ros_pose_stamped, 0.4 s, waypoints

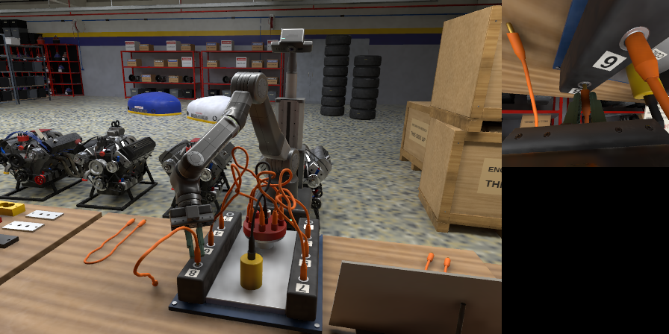R 742 -129 117, 61 37 -70, -51 86 1, 14. Base. Camera 1448 170 577, -93 -21 -29, -22 98 1
pose: {position: {x: 0.7416, y: -0.1289, z: 0.1175}, orientation: {x: -0.245, y: 0.890, z: 0.105, w: 0.369}}
gripper: {position: 0.0141}
base: {forward: 0.0000, left: 0.0000, turn_left: 0.000}

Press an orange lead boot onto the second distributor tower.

pose: {position: {x: 0.7417, y: -0.1286, z: 0.1066}, orientation: {x: -0.245, y: 0.890, z: 0.105, w: 0.370}}
gripper: {position: 0.0003}
